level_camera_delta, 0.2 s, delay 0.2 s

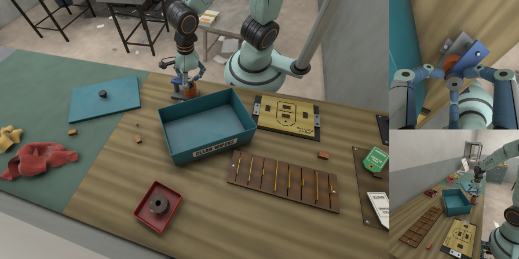R -55 530 572, -1 100 3, 16 -2 99, 40, tips 0 -28 132, 24 14 133, -24 14 132. Base. Camera 619, -5 84 54, 100 6 0

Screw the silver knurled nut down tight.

R500500500501399497501t500500500i500500500m500500500 B500500500
